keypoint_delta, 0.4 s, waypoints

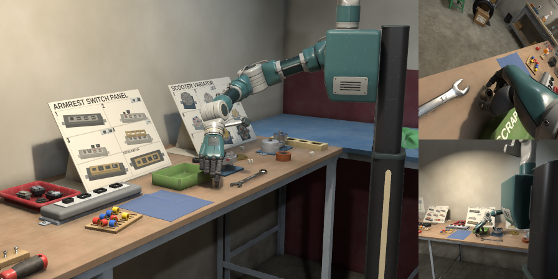R 27 491 1719, 0 100 1, -6 1 -100, 21, tips 15 21 124, 15 73 125, 6 43 74, -10 41 66, -22 39 60. Base. Camera 515, 0 21 98, 100 0 0

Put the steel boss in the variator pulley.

R491500497504501496505501505t500500500i500499500m500500500r500500500l500500500 B500500500
